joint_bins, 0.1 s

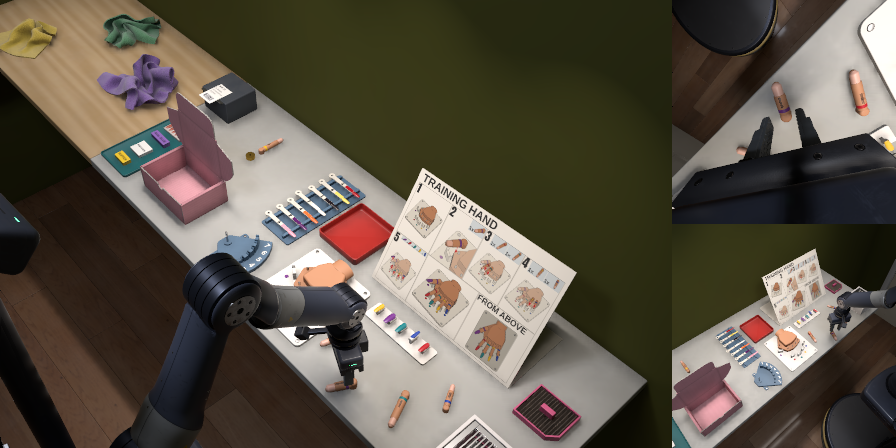R joints -7 37 92 0 50 25, 499 52 60, 1 0 -100, 31 95 0, 35. Torso joints 503. Base. Camera -1 -708 1444, 37 59 -72, 84 -54 -1

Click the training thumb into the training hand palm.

129 132 128 129 126 126 80 128 128 128 128
